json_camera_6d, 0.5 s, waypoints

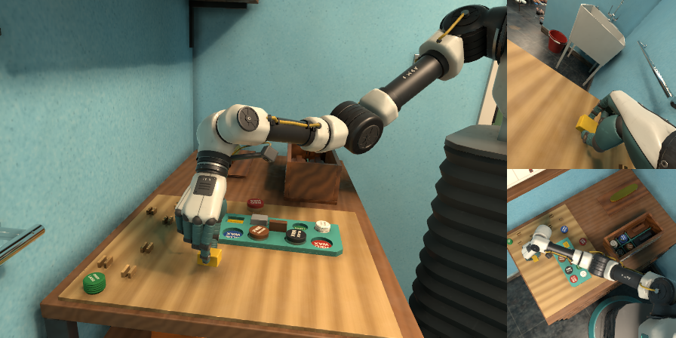R -80 148 621, -5 95 32, -19 31 -93, 12, tips 15 27 124, 15 65 125, 7 43 70, -10 40 62, -21 40 55. Base. Camera 395, 5 -95 -32
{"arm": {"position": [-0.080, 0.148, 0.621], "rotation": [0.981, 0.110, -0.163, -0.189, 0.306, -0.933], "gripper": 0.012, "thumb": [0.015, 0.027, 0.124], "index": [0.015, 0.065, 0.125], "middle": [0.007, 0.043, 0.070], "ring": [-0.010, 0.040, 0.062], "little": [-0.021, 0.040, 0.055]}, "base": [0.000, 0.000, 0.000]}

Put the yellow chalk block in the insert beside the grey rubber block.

{"arm": {"position": [-0.057, 0.101, 0.713], "rotation": [0.982, 0.100, -0.162, -0.185, 0.307, -0.934], "gripper": 0.000, "thumb": [0.016, 0.038, 0.121], "index": [0.017, 0.055, 0.123], "middle": [0.007, 0.043, 0.065], "ring": [-0.010, 0.041, 0.057], "little": [-0.021, 0.040, 0.052]}, "base": [0.000, 0.000, 0.001]}
